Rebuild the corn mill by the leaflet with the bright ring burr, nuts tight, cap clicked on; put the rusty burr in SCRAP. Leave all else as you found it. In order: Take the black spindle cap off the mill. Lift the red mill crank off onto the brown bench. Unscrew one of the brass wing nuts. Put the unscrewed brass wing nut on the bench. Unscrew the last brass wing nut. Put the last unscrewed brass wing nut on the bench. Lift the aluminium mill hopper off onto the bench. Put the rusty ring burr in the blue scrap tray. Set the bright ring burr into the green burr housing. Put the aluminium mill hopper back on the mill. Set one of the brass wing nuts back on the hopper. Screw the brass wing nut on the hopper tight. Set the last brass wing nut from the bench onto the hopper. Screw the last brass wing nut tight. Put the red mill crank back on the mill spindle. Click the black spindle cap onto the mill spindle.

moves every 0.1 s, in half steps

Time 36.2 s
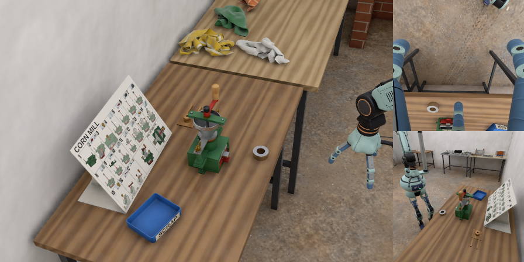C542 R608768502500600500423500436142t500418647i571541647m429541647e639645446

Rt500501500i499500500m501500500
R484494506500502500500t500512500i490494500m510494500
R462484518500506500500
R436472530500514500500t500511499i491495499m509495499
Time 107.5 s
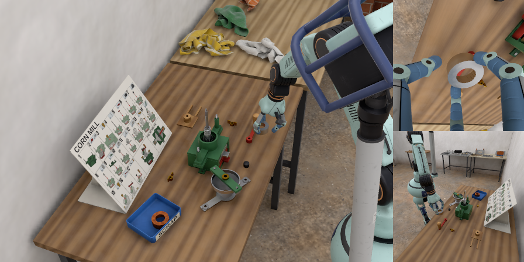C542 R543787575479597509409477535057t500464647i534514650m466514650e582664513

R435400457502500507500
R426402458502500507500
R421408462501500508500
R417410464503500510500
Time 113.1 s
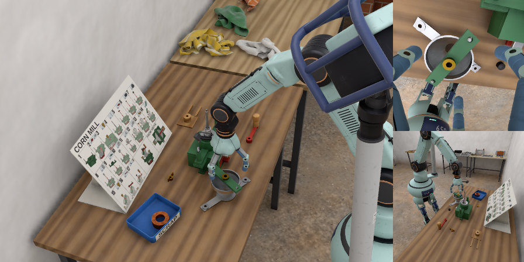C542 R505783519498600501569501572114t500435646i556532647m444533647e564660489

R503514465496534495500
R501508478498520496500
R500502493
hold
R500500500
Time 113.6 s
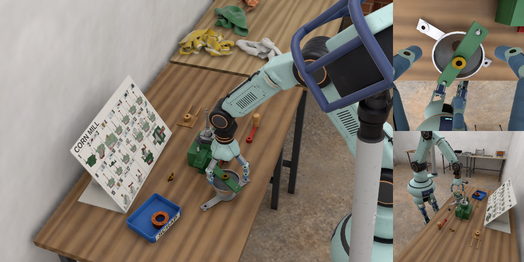C542 R505784515500600500578500563114t500435646i556532647m444533647e562660488

R500504500
R497520500
R496536499500502500500
R496542499
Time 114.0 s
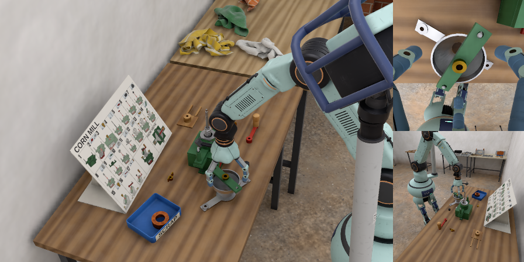C542 R505788515500600500578500563114t500435646i556532647m444533647e560662489

R496540499
R498536499
R500530500
R500516500
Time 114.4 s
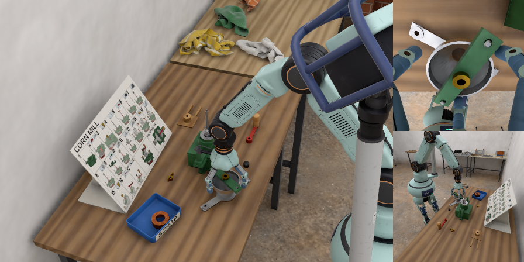C542 R504796515500600500578500562114t500435646i556532647m444533647e556666491

hold
R500500500
hold
Rt500505501i496498500m504498500
hold
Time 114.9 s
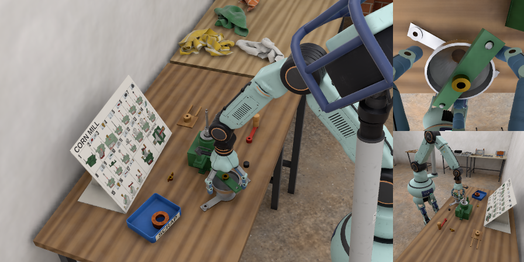C542 R504797515500600500578500562110t500437647i555532647m446532647e556667491

Rt500504500i496498500m504498500
Rt500502500i496498500m504497500
Ri496498500m504497500
Rt500502500i496498500m504497500
Rt500503500i496498500m504498500
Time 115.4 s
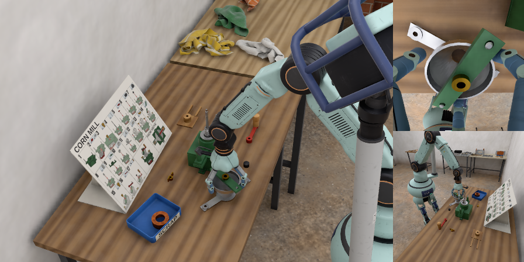C542 R504797515500600500578500562100t500441647i550529647m450529647e556667491

Rt500503500i501500500m499500500
Rt500503500i501500500m499500500
Rt500503500
Rt500503500
Rt500503500
Rt500506500i489494500m511494500
Rt500525496i466480493m535480493
Rt500542488i447470478m553470478
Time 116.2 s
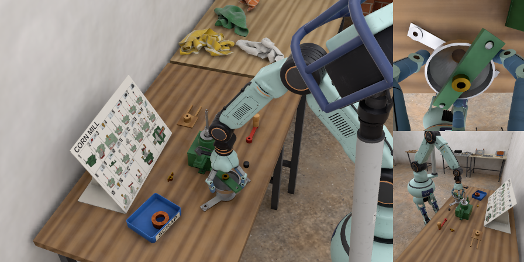C542 R504797515500600500578500562093t500447647i548527647m452527647e556667491

Rt500547484i443467472m557468472
R500496500
R500474500t500545485m555468473
R502448501500498500500i444467472
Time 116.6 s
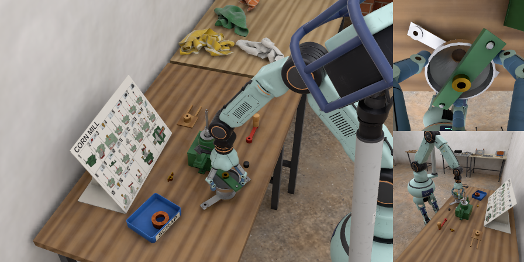C542 R504793515500600500578500563091t500449646i547528647m453527647e557666491

R506420509500492500500
R510402517500488500500
R511394528500484500500
R513398537500482500500
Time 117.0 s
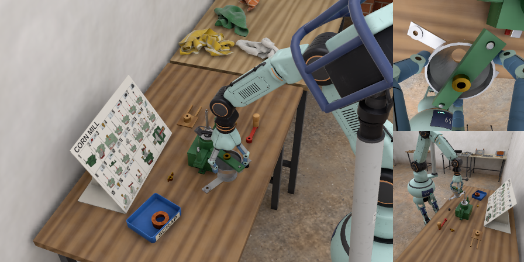C542 R506773519500600500571500570091t500449646i547528647m452527647e566657487

R513404547500482500500
R511408553500480500500
R506412559501478498500i445466472m556469472
R500412564501478498500
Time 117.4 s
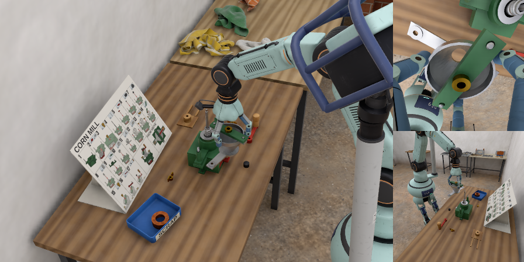C542 R508754531500600500559500580091t500449646i547528646m453527646e574653487

R493420567500480500500
R485424568500480500500
R473426570501480498500
R463430570501480498500
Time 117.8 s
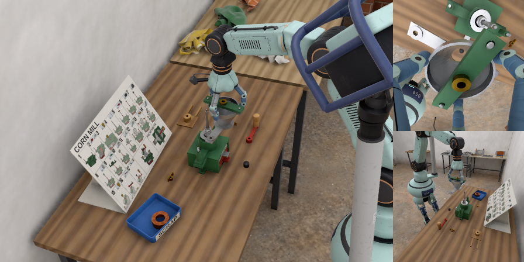C542 R504738546500600500546500589091t500449646i548528646m453527647e572656492

R452440569500482500500
R445454561500486500500
R447472548502490501500
R456494532502494501500
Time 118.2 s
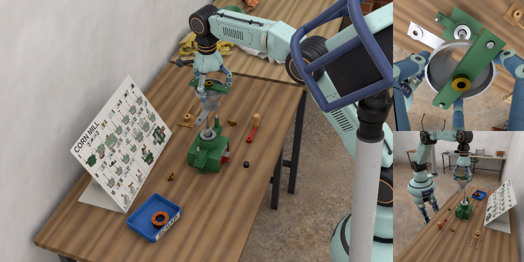C542 R494730557501600499538500593091t500449646i548528646m453527647e561668502

R474522515502496501500i445465472
R488548506
R499564502
R500570500
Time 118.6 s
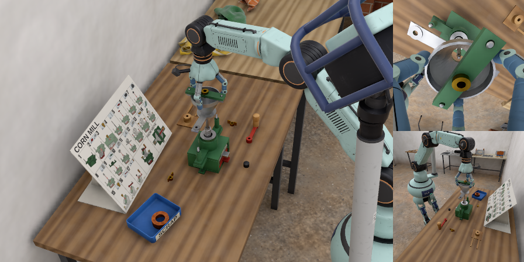C542 R490742559500600500536500593091t500449646i548527646m453527647e558673504

R500560500
R500546500
R501520498
R501504498
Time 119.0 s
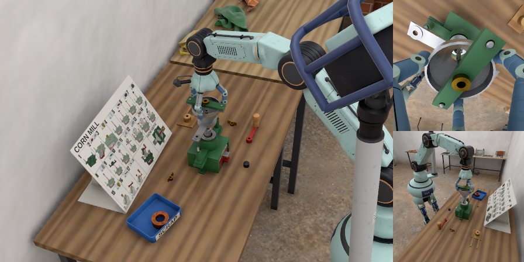C542 R490751559500600500536500593091t500449646i548527646m453527647e557674505

hold
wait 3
R503494500
hold
Rm555470473
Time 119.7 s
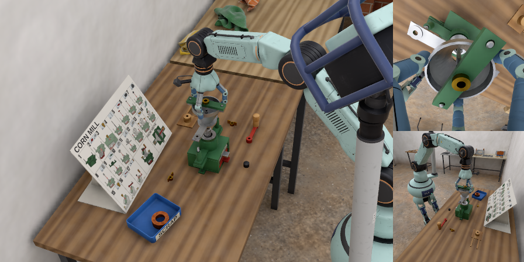C542 R491750559500600500536500593091t500449646i548527646m454527647e558673505

hold
hold
R500506497502498501500
R499520494502496501500
R500534497
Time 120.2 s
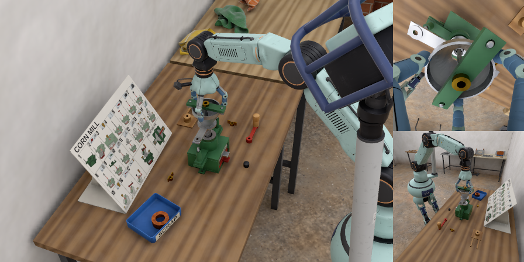C542 R490754559500600501535499594091t500449646i548527646m454527647e558673504

R500540500
R500536500
R500530500
R501524498
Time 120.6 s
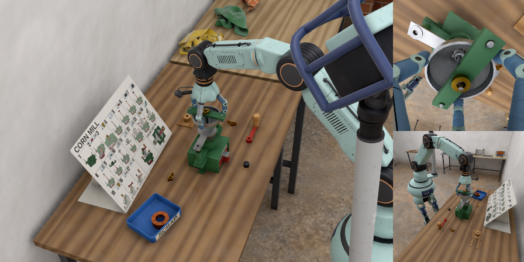C542 R490761559500600501535499594091t500449646i548527646m454527647e556675505

R501520498
R500514500500498500500
R500506500
R502500501500500500500
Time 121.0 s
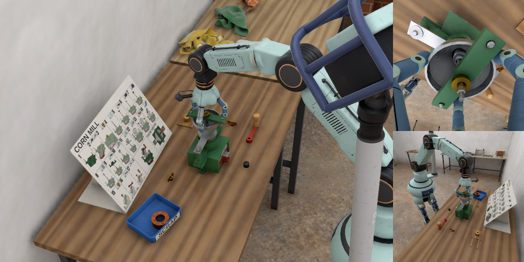C542 R490765559500600501534500594091t500449646i548528646m454526647e556676506

R502500501500504500500
R500500500500502500500
R498498496500496500500
R498498496500500500500
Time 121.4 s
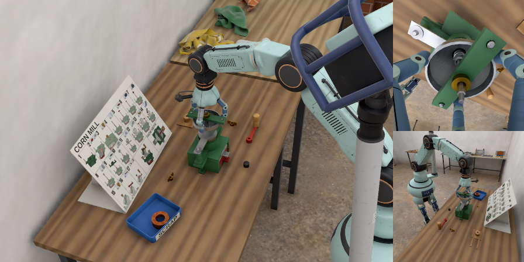C542 R490766559500600500534500594091t500449646i548528646m454526647e556676506

R500498497500504500500
R500498500
R500500500
R500500500502498501500
hold
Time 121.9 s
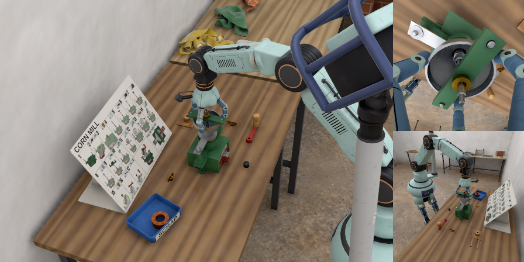C542 R491766559500600501534499594091t500449646i548528647m454527647e556676506

R500498500500500500500i445464472
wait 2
R500500500t500535491i455471484m544476484
Rt500512499i484489499m516491499
R500498500t500499500i501500500m499500500
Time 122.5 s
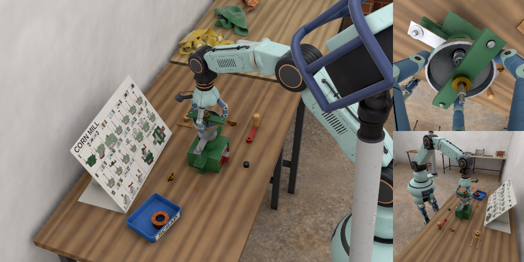C542 R491766559500600501534500594093t500448646i550528647m453527647e556676506

R500494500t500497500i502501500m497501500
R500472500t500496500i504502500m496502500
R500448500t500491500i506504500m494504500
R500440500i505503500
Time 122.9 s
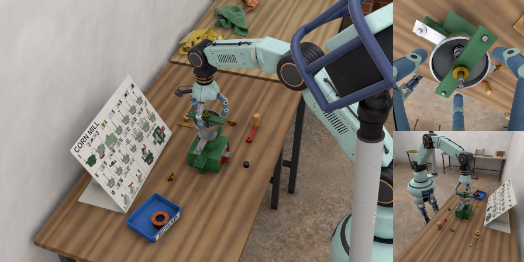C542 R491760559500600501534499594102t500443646i553531647m449529647e557675505

R500446500t500496500i500501500m498502500
R500470500i497498500
R500490500i497498500
hold
Rm500499500
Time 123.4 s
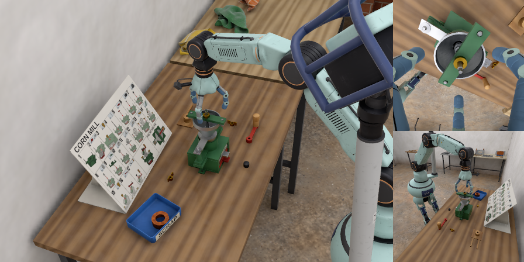C542 R491753559500600501534499594107t500439646i553531647m447530647e558673504

hold
hold
hold
R500502500
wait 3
R503480502t500512501i490494500m510495500
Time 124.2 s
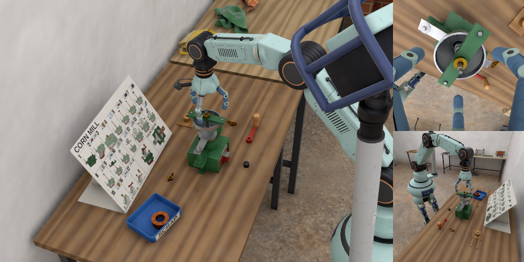C542 R491753559500600501534499594107t500439646i553531647m447530647e557673504

R510462507
R525460521t500510500i490494500m510495500
R539472538t500505500i490494500m510494500
R555500560i490494500m510494500
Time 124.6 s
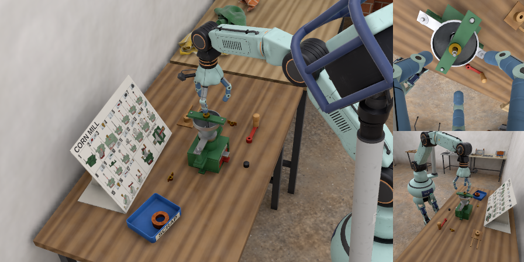C542 R495746563500600501534499594082t500451647i542524647m458525647e561671506

R560528577t500504500i490494500m510494500
R558552587500502500500t500511500i489494500m511494500
R548566587t500512500i490494500m511494500
R539578586t500512500i495497500m505497500
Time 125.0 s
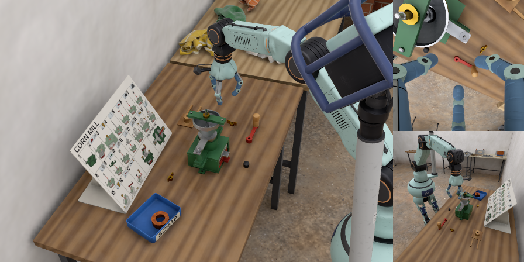C542 R507755581500600500535500594056t500460647i529517647m470517647e563677515

R530584581t500508500i496498500m505497500
R521590573t500512497i486492495m514491495
R516600569t500505500i498499500m502499500
R509604559500502500500t500514495i484491493m516491493
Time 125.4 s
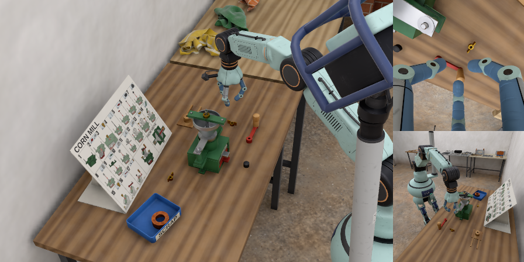C542 R513775597500600500535500594033t500472645i520511645m480511645e562694527

R504610548t500499501i505503502m495503502
R501598533t500497501
R500582517
R498558509m495503501
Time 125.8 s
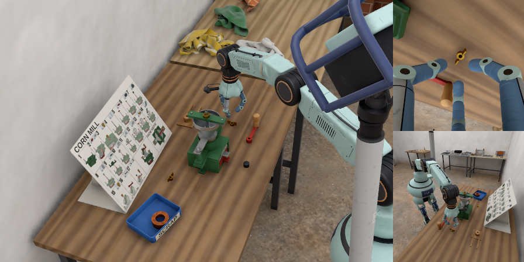C542 R514796605500600499536501593038t500472646i523513646m477513646e561713534

R499534504
R499514502
hold
hold
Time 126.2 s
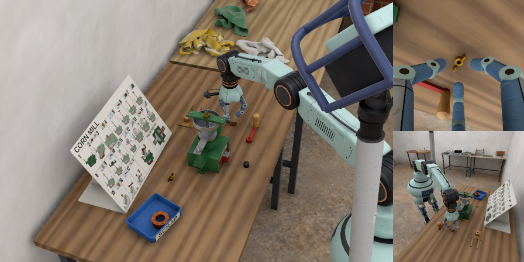C542 R513801605500600500536500593041t500471646i524514647m475515647e560716535

hold
R506516499500508500500
R509534502500514500500
R506538502500512500500
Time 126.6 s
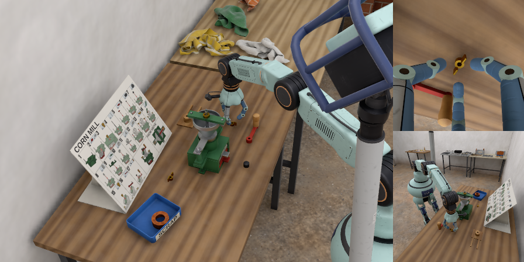C542 R515806605500600500542500591041t500471646i524514647m475515647e561717535

R502534501
R500530500
R500528500
R500518500
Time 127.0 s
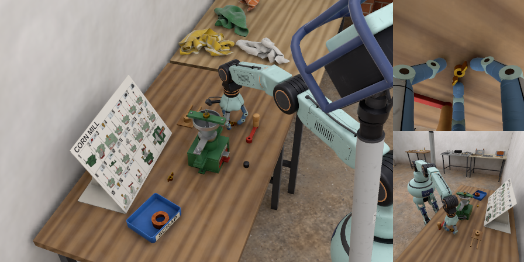C542 R515812605500600500543500590041t500471646i524514646m475515647e560722536

hold
hold
R500502500t500505500i496498500m504498500
R500500500
hold
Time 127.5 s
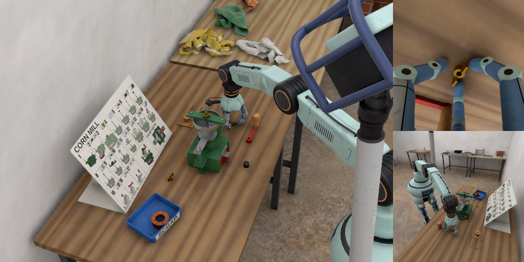C542 R515812605500600500543500590036t500475646i522513646m477513646e560722536

Rt500505500i496498500m504498500
Ri496498500m504498500
Rt500505500i496498500m504498500
Rt500505500i496497500m504497500
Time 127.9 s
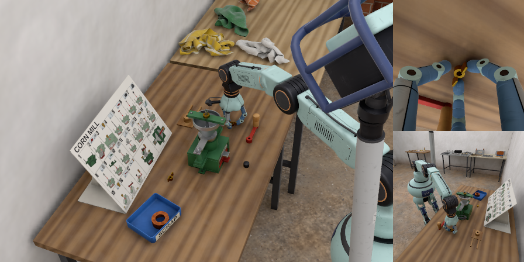C542 R515812605500600500543500590026t500480646i518511646m481511646e560722536

Rt500505500i496497500m504497500
Rt500505500i496497500m504497500
Rt500505500i496498500m504497500
Rt500499500i498499500m504497500
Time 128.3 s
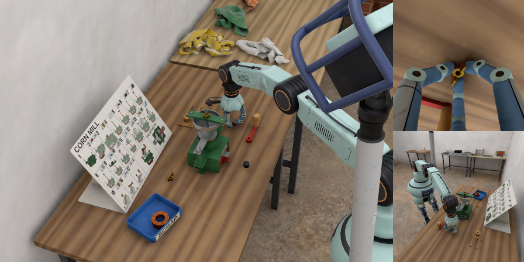C542 R515812605500600500543500590017t500485647i515509647m485509647e560722536

Rt500499500i500500499m505497500
Rt500502499i498499499m502499499
Rt500509496i492495496m506496496
Rt500515493i486491492m512493492
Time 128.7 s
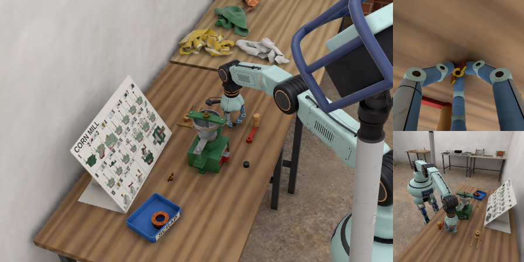C542 R515812605500600500543500590014t500485647i513508646m488508647e560722536

Rt500516492i483489490m516490490
R500498500
R500492500500502500500m514490491
R497470498500506500500i485488491
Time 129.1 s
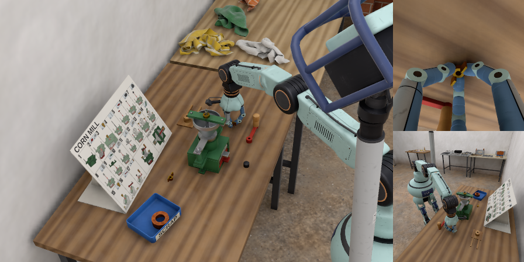C542 R515811605500600500543500590011t500486646i511508646m489507646e560721536

R489446494500516500500
R471418481500536500500
R457402468500558500500
R447392451501576498500
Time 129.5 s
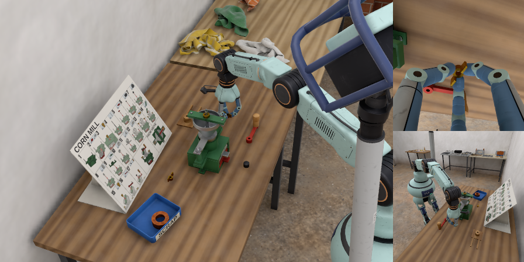C542 R509795602499600500565500576011t500486646i511508646m489507646e559712532

R452398440501582498500t500514493i486487490
R459402430500578500500
R469410425499570502500
R483438435500548500500
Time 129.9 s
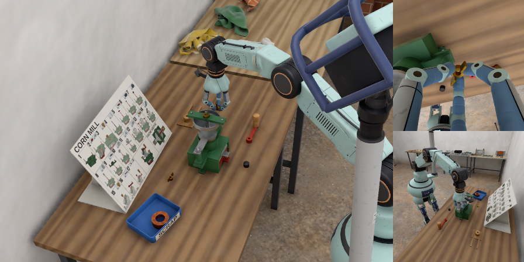C542 R500774587500600501596500529011t500486646i511507646m489507646e556694522

R494464451500530500500m513490492
R497500473
R499524492
R500524500498500499500
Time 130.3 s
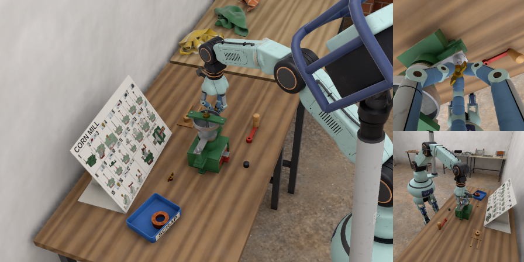C542 R499772580500600501599500516011t500486646i511507646m489506646e557687518

R499508502i486486490m512490492
hold
R500500500
hold
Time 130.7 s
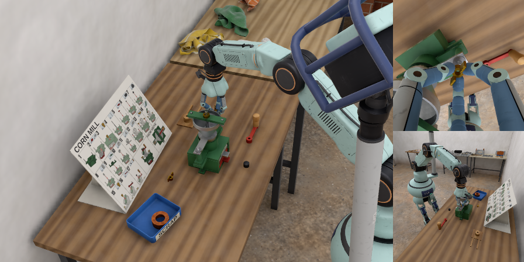C542 R499773581500600500599500516011t500485647i511507646m489506646e556688518

R502508501
R503516502500500503500
R503520502
R502516501
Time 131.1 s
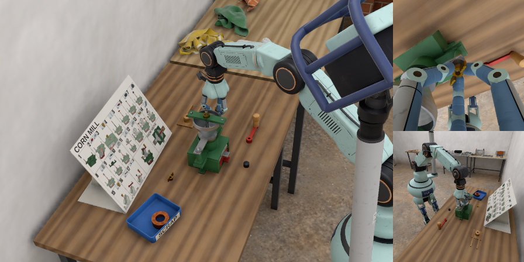C542 R499776581499600500599501516011t500485647i511507646m489506646e557688519

Rt500515492i487486489
hold
Rm511490493
hold
Rt500512495i489490493m508493495
Rt500504498i496496498m503497498
Rt500499500i501500500m499500500
Rt500497500i503501500m497501500
